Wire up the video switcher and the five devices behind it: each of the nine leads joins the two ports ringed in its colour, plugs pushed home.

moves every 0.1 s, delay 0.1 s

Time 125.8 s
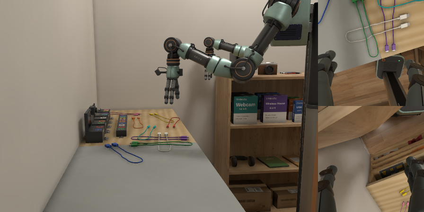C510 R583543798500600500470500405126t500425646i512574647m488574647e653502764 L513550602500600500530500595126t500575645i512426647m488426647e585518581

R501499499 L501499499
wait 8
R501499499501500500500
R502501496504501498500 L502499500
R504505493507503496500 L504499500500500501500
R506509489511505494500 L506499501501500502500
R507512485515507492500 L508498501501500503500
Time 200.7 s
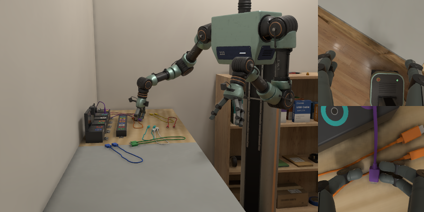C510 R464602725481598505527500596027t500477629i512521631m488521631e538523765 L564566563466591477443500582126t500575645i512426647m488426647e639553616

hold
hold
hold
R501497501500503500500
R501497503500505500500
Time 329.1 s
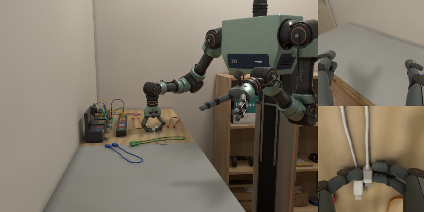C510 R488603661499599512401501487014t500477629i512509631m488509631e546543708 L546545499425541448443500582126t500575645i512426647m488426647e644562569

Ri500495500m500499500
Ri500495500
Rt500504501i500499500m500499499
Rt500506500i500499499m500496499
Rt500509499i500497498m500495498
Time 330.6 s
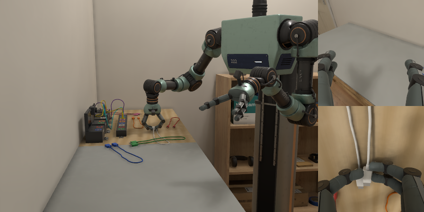C510 R487600661498599512401500487009t500480630i512505631m488507632e545541710 L546545499425541448443500582126t500575645i512426647m488426647e644562569

hold
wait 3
R500499500
hold
hold
hold
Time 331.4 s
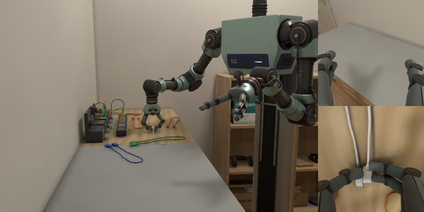C510 R487600661498599512401500487009t500480630i512505631m488507632e544541710 L546545499425541448443500582126t500575645i512426647m488426647e644562569

R502503499
R502507499
R501508500
R500505500
R501502500
hold
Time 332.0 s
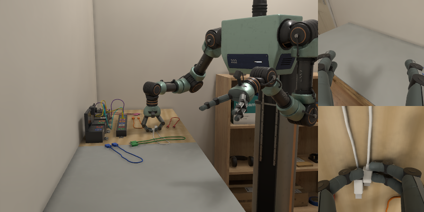C510 R487603661498599512401500487009t500480630i512505631m488507632e546543708 L546545499425541448443500582126t500575645i512426647m488426647e645562569

Rt500507498
Ri500495498m500493497
Ri500495497
Rt500505498i500500498m500498497
Rt500502499i500508499m500506498
Rt500499500i500514500m500512499
Ri500514499m500512499
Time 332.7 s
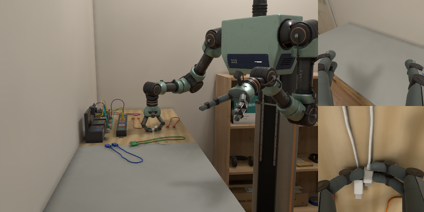C510 R487603661499599512401500487015t500480629i512512631m488512631e546543708 L546545499425541448443500582126t500575645i512426647m488426647e644562569

Rt500498501i500509500m500509500
Rt500498501m500504500
Ri500501500m500501500
Rt500498501
hold
R501501500
R501502500
R501503500t500499502
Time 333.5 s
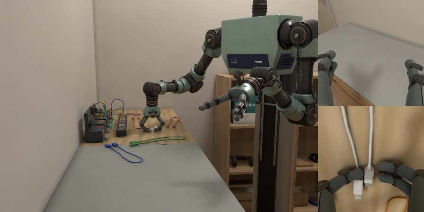C510 R487603661498599512401500487025t500479628i512520630m488520631e546543708 L546545499425541448443500582126t500575645i512426647m488426647e644562569

hold
hold
Rt500503502i500496501m500496500
Rt500504501m500495500
Rt500499501i500495500m500495500
Ri500495500m500495500
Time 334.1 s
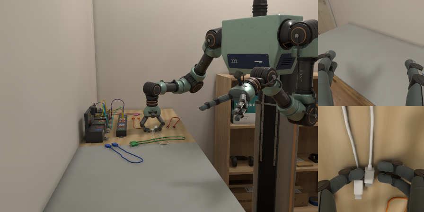C510 R487603661499599512401500486020t500481629i512517631m488517631e546543708 L546545499425541448443500582126t500575645i512426647m488426647e644562569

Ri500495500m500495500
Ri500495500m500495500
Ri500496501m500495500
Ri500496501m500495500
Ri500496501m500495500
